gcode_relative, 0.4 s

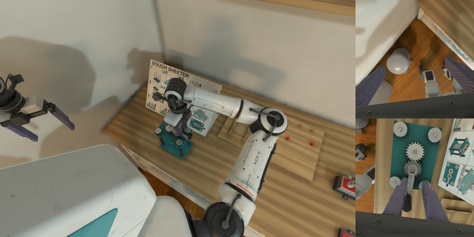R 428 -249 205, 1 0 -100, 65 -76 0, 32. L 509 223 348, 0 0 -100, 0 -100 0, 128. Base. Camera 44 -180 890, 54 -8 -84, -30 -95 -10

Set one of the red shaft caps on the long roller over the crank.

T1 G91 G1 X27.0 Y-77.6 Z6.3 A-0.1 B-0.2 C-3.5 S32.2
